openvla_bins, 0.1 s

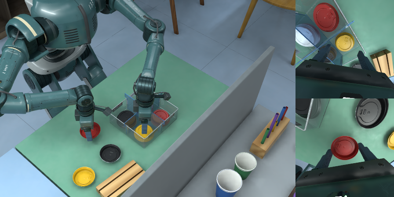R -231 122 1527, 0 64 77, 6 77 -64, 82. L -14 93 1528, -3 67 74, 0 75 -67, 85. Base. Camera 2072, 3 -66 -75

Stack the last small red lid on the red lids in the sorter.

135 120 127 138 134 121 185 130 115 122 120 122 133 198 128 128 128
